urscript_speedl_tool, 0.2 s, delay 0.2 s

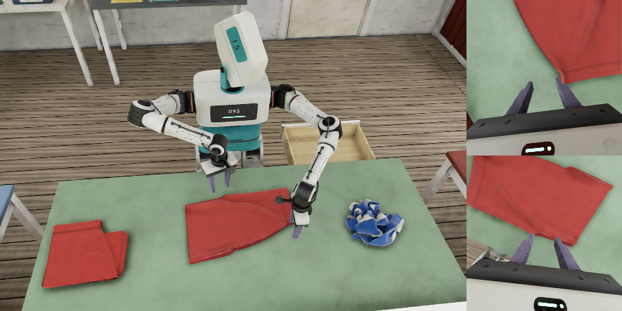R -41 1173 853, 0 100 0, -90 0 -44, 54. L 266 1252 702, 0 100 0, -6 0 100, 60. Base. Camera 2125, 1 75 66, 100 -1 0

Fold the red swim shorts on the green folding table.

speedl(in_tool([-0.005, -0.035, 0.017, 0.00, 0.00, 0.15]), a=5) # right
rq_move(146) # right
speedl(in_tool([0.087, -0.029, -0.050, 0.03, -0.03, 0.65]), a=5) # left
rq_move(142) # left
set_base([0.000, 0.000, 0.00])
